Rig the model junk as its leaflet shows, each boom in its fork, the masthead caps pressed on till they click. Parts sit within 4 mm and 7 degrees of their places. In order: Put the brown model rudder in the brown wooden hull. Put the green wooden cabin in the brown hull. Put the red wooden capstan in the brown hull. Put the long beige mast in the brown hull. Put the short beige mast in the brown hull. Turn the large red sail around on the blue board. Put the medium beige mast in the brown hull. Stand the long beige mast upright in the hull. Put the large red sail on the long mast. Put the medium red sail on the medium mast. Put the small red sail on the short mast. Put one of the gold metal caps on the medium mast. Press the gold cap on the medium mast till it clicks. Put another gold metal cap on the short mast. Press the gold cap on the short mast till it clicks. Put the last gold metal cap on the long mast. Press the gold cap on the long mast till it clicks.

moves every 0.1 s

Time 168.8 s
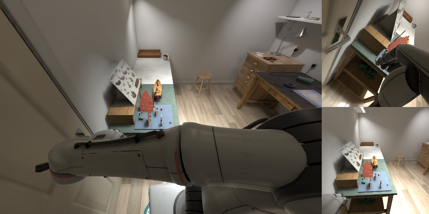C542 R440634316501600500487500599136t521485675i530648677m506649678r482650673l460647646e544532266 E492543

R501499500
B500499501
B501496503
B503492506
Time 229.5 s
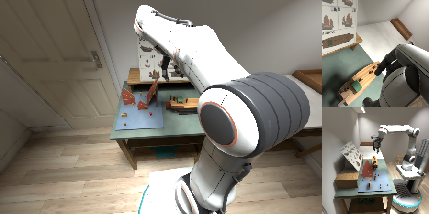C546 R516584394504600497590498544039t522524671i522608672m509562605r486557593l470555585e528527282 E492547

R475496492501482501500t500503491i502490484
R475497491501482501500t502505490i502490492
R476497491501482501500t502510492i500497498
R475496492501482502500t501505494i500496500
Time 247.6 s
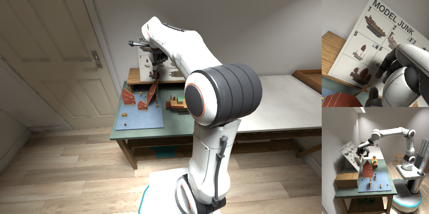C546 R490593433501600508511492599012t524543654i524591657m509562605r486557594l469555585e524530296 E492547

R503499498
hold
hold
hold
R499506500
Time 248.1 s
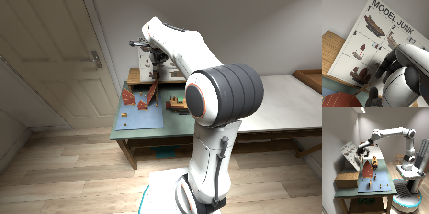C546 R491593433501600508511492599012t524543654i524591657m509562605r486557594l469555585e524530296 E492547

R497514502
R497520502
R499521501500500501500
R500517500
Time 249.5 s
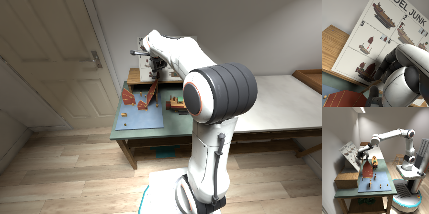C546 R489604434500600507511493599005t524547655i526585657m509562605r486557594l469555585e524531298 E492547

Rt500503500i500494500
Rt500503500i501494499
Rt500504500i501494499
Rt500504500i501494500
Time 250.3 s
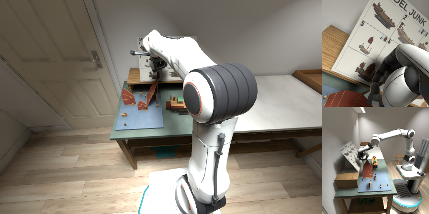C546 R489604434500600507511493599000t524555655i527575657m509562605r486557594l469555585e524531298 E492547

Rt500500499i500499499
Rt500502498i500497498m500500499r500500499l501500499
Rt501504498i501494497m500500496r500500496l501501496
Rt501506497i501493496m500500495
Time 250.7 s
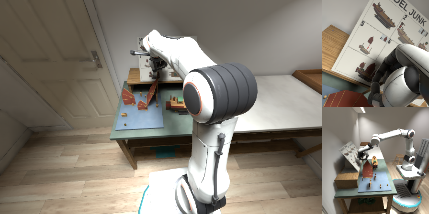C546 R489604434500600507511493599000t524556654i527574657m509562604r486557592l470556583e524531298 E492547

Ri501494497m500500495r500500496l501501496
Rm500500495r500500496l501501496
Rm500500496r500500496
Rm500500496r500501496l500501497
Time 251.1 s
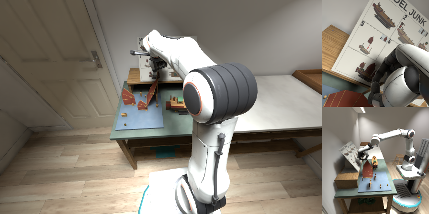C546 R489604434500600507511493599000t524557654i527573656m509562597r486557587l470557578e524531298 E492547

Rt500502499i500499499m500500496r500501496l500501497
Rt500501499m500500496l500501497
Rt500499500i500501500m500500499r499500499l500500499
Rt500494500i499508500m500500503r499499503l501498503
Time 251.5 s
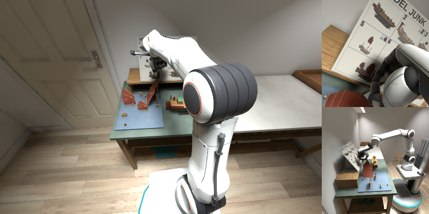C546 R489604434500600507511493599000t524556654i527574657m509562593r486558583l470558575e524531298 E492547

Rt500488501i498515500m500500507r500500506l501496505
Rt500487501i498516500r500499505l500498507
Rt500492500l500500505
Rm499500503r500500503l500501504
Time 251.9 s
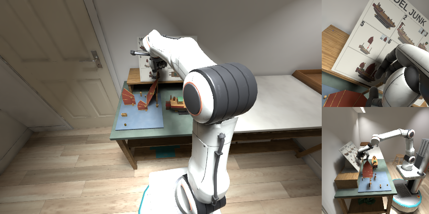C546 R489604434500600507511493599012t524543655i525591657m509562600r486557589l470555582e524531298 E492547

Rm499500506r500500503
Rm500500503r500500503
Rm500500503r500500503
hold
hold
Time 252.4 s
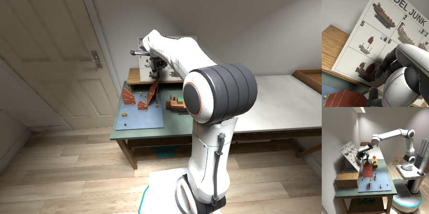C546 R489604434500600507511493599013t524542654i524592657m509562605r486557594l470556584e524531298 E492547

R501492498
R502485498
R503480497
R503480497
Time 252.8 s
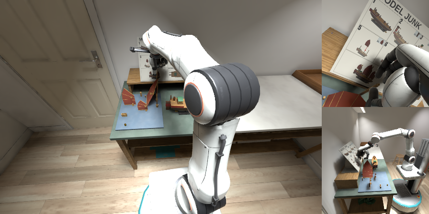C546 R490599434500600507511493599013t524542654i524592657m509562605r486557594l470556584e524531297 E492547

R502481498
R502485498
R501491498
hold
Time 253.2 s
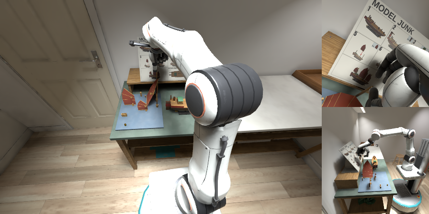C546 R490593433500600507511493599013t524542654i524592657m509562605r486557594l470556584e524530296 E492547

hold
hold
R502499500500497500500
R503498500500494500500
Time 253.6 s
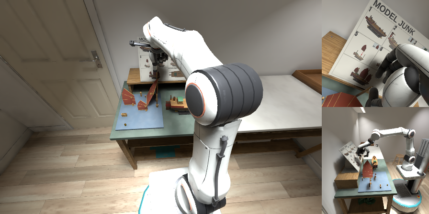C546 R490593434500600507508493599013t524542654i524592657m509562605r486557594l470556584e524530296 E492547

R504497501500490501500
R504497501500486502500
R505497501500484502500
R506497501501484502500
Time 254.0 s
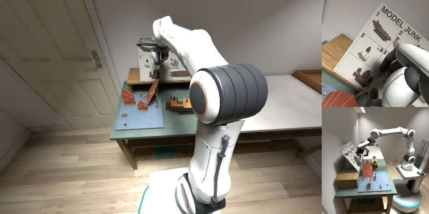C546 R492592434497600506487493599013t524542654i525592657m509562605r486557594l470556584e526530297 E492547

R505497501501483502500
R505496501500483503500
R505496502500483503500
R505497502500483503500
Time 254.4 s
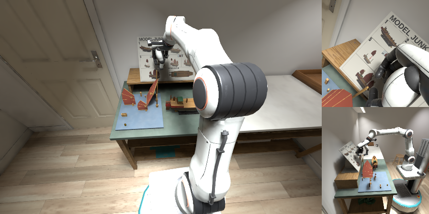C546 R493591435493600505462492592013t524542654i525592657m509562605r486557594l470556584e528531300 E492547

R505497502501484502500
R504498501500486502500
R503503500500490502500
R502507500500495502500
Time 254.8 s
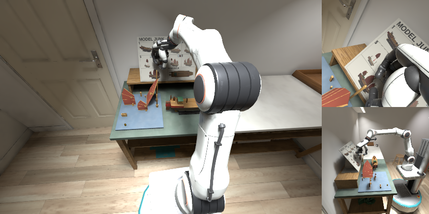C546 R494592436490599504446491584013t524542654i525592657m509562605r486557594l470556584e530533304 E492547

R501506499
hold
R501499499500500500500
hold
R500500499
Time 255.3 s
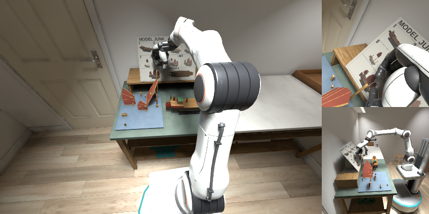C546 R494593436489599504445491583013t524542654i525592657m509562605r486557594l470556584e530533305 E492547

R496506495501500498500
R492513492502500497500
R493519493502500498500
R498523497
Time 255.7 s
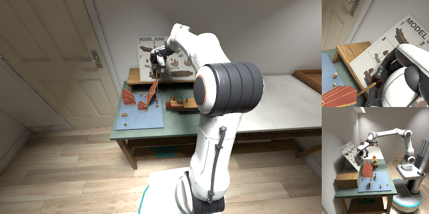C546 R492600434492600506445491583013t524542654i525592657m509562605r486557594l470556584e530532303 E492547

R500519499
R500513499
R500505499
hold
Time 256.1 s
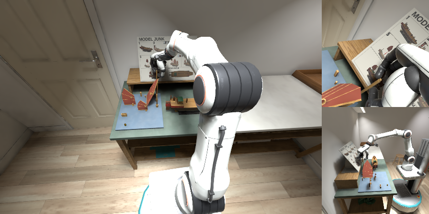C546 R492605434492600506445491583013t524542654i525592657m509562605r486557594l470556584e529532303 E492547

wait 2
Rt500504500i500496500
hold
Rt500504500i500495500
Ri501495500
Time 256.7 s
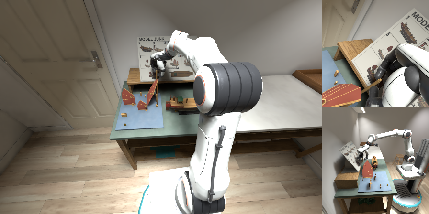C546 R492605434492600506445491583008t524546654i525589657m509562605r486557594l470556584e529532303 E492547

Rt500502501
Ri500495500
Rt500503500i500495500
Rt500504500i500495500
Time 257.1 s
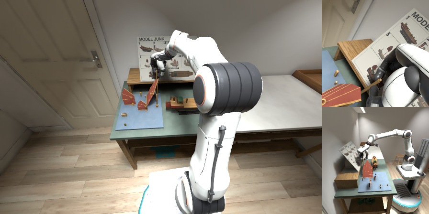C546 R492605434492600506445491583003t524548655i525583657m509562605r486557594l470556584e529532303 E492547

Rt500504499i501495499
Rt500504500i501495500
Rt500504500i501495500
Rt500499500i500500499
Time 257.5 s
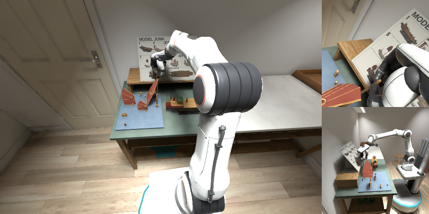C546 R492605434492600506445491583000t524552655i526578658m509562605r486557594l470556584e529532303 E492547

Rt501501499i500498498m500500499r500500499
Rt501503498i501496497m500500496r500500496l500500497
Rt501505497i501494497m500500495l501501496
Rm500500495r500500496
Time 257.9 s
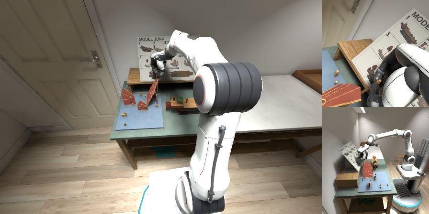C546 R492605434492600506445491583000t524552654i527577656m509562601r486557591l470556582e529532303 E492547

Rt500506498m500500495r500500496l501501496
Rm500500496r500500496
Rm500500496r500501496l500501497
Rt501505498m500500496r500501496l500501497
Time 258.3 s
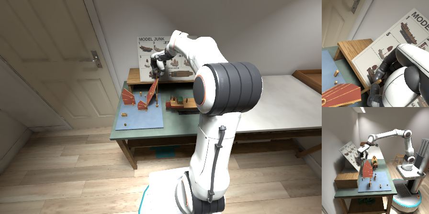C546 R492605434492600506445491583000t524553654i527577656m509562596r486557586l470557577e529532303 E492547

hold
R501496499m500500496r499501496l500501497
R501490499
R501484498m500501497r499501497l500501497
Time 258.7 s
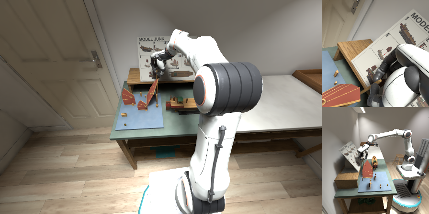C546 R492604434492600506445491583000t524553654i527577656m509562591r486558582l469559574e529532303 E492547

R501480498
R502480499m500502498r500502499
R502484499
R501489499
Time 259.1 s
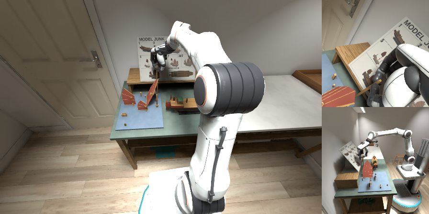C546 R492596434492600506445491583000t524553654i527577656m509564589r486560580l469559572e530532302 E492547

Rr500502499
hold
hold
R501499499
Ri501495498l501500502
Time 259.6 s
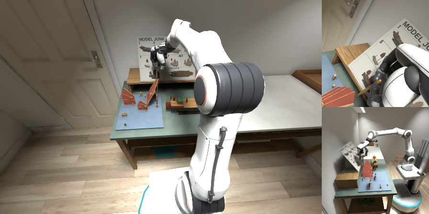C546 R492595434492600506445491583000t524553654i527577656m509564589r486561579l469559572e530532302 E492547

hold
hold
Rl501499501
Ri500495498
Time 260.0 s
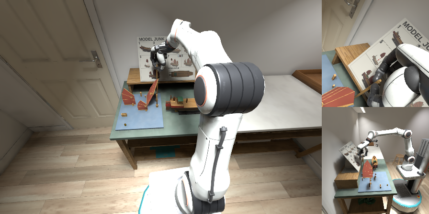C546 R492595434492600506445491583000t524553654i527577656m509564589r486561580l469559573e530532302 E492547

hold
hold
hold
hold
hold
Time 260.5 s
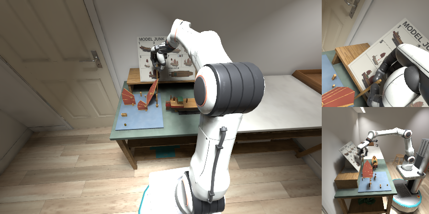C546 R492595434492600506445491583000t524553654i526577657m509564589r486561580l469558573e530532302 E492547

R505493497
R512487493500502500500
R525486487500505500500
R537490482499508500500
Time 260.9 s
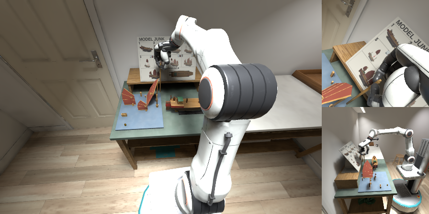C546 R500591430493600506449491586000t524553654i526577657m509564589r486561580l469558573e531530298 E492547

R544490480499509500500
R547489478499509500500
R547489477499509500500
R547489477498510499500
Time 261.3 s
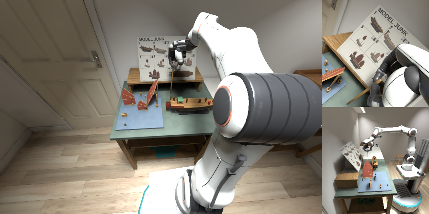C546 R520586421492599507462490592000t524553654i526577657m509564589r486561580l469558573e533527286 E492547

R547489478498509499500
R547489478498509499500
R547490478498510499500
R547490477498510499500
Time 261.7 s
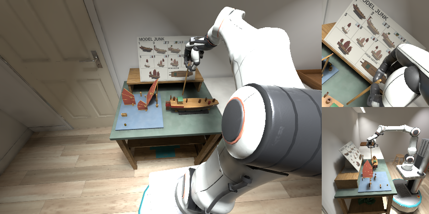C546 R541582412493600507477492597000t524553654i526577657m509564589r486561580l469558573e533526277 E492547

R547489478498509499500
R546489478498509499500
R544491480498509499500
R538493482498508499500
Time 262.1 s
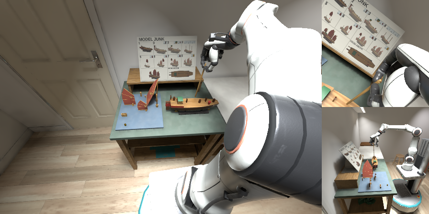C545 R560577403494600507490493599000t524553654i526577657m509564589r486561580l469558573e532526271 E492547

R526501488498505499500
R513509494
R504508498499501499500
hold
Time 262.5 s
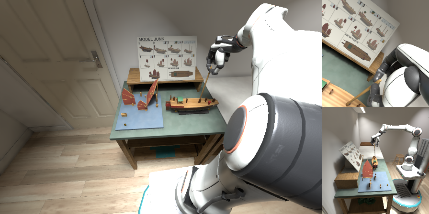C546 R565580400494600506494494600000t524553654i526577657m509564589r486561580l469558573e532526270 E492547

hold
R500500500
hold
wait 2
R499500500
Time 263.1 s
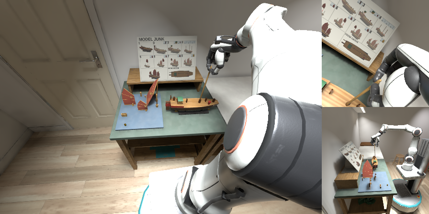C546 R565580400495600505494494600000t524553654i526577657m509564589r486561580l469558573e532526271 E492547

hold
hold
hold
R501502500501500499500
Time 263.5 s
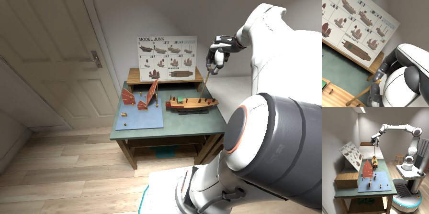C546 R565580400495600506494494600000t524553654i526577657m509564589r486561580l469558573e532526271 E492547

R501504500502500498500
R501505500503500498500
R500503500503500498500
R500502500
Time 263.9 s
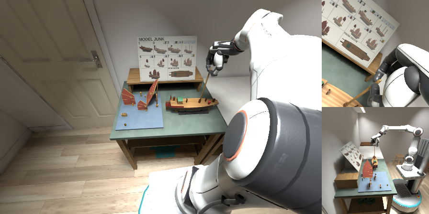C546 R566582401498600509494491599000t524553654i526577657m509564589r486561580l469558573e531526269 E492547

hold
hold
hold
R500501499
R500503499501500501500
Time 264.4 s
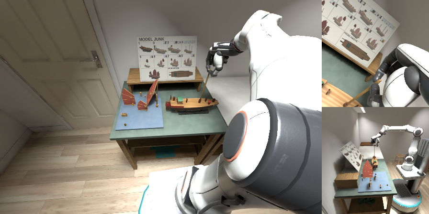C546 R566583401498600509494491599000t524553654i526577657m509564589r486561580l469558573e531526268 E492547

R500504499
R501504499500500500500
hold
R500502500
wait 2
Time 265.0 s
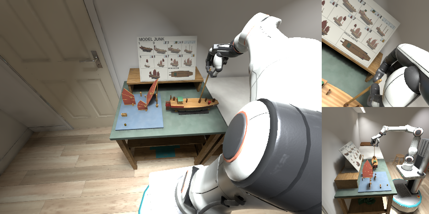C545 R566583401497599510494490599000t524553654i526577656m509564589r486561580l469558573e531526268 E492547

R500498500
R500495500
hold
hold
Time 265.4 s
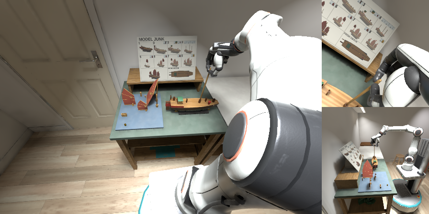C546 R566582401497600510494490599000t524553654i526577657m509564589r486561580l469558573e531526268 E492547

hold
R500499498
R500499497
R500501498
R500503499
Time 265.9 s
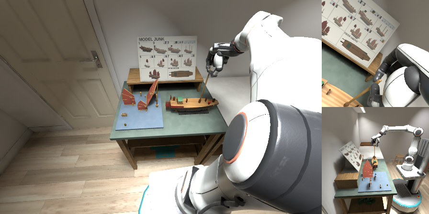C545 R566583400497600510494490599000t524553654i526577657m509564589r486561580l469558573e530526268 E492547

hold
hold
hold
R500503500
R500507500
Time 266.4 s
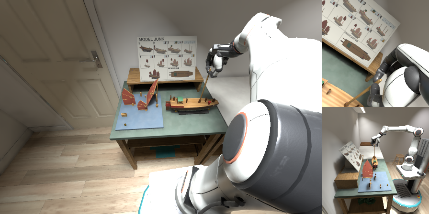C545 R566584400497599510494490599000t524553654i526577657m509564589r486561580l469558573e530526268 E492547

R500509500
R500510500
R500510499
R500510499
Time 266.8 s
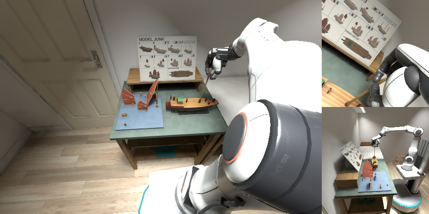C545 R566587400497599510494490599000t524553654i526577656m509564588r486561580l469558573e530526268 E492547

R500508499i501497499l500499501
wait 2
Rl500499501
Rt500503499i500498499
Rt500501500i500499500
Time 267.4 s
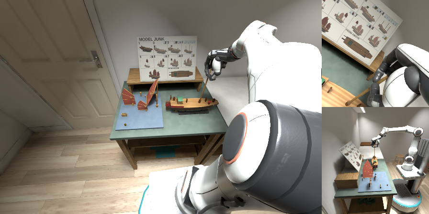C545 R566588400497599510494490599000t524554654i527577657m509564588r486561579l468557575e530526268 E492547

Rt500499500i500501500l500501500
Rt500498500
Rt500497500i500502500
Rt500497500i500503500l501500500
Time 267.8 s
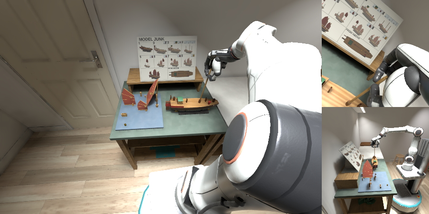C546 R566589400497600510494490599000t524551654i527579657m509564588r486561579l468558574e530526268 E492547

Rt500494500i499508500m500499503r500499502l501499501
Rt500491501i498511500m500499508l502498504
Rt500494501m500499508r500497508l502497505
Rm500500509r500498505l501499507
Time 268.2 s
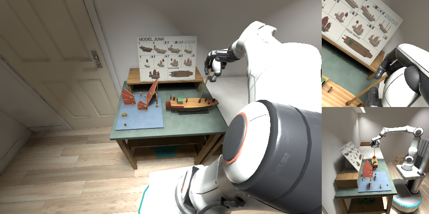C546 R566589400497600510494490599012t524543655i525590657m509563596r486559585l469555579e530526268 E492547

Rt500499500m500500508r500498509l501500506
Rm500499507r500499507
Rr500499506l501500502
hold
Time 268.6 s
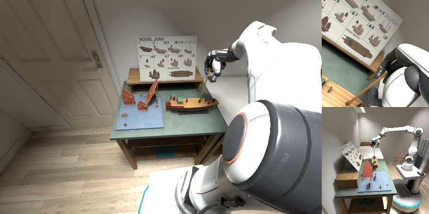C546 R566589400497600510494490599012t524543655i525591657m509562604r486557593l470555584e530526268 E492547

Rm500500501l500500501
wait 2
R500491500
R498483500
R487481499500504500500
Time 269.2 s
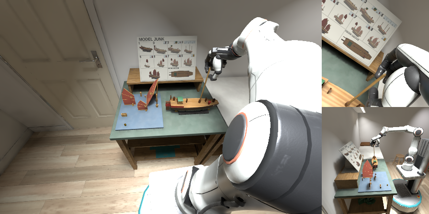C546 R565585400497599510494490599012t524543655i525591657m509562605r486557594l470555585e530526268 E492547

R474487500500507500500
R463502501500509500500
R459518501499511500500
R457524501499512500500
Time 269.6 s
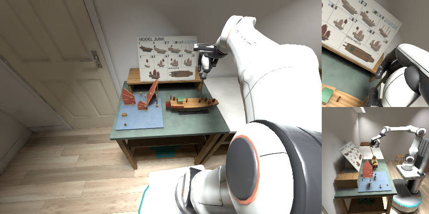C545 R551586401499600509508491599012t524543655i525591657m509562605r486557594l470555585e530527261 E492547

R456524501500512500500
R456524501500512500500
R456524501500512501500
R457524501500511501500
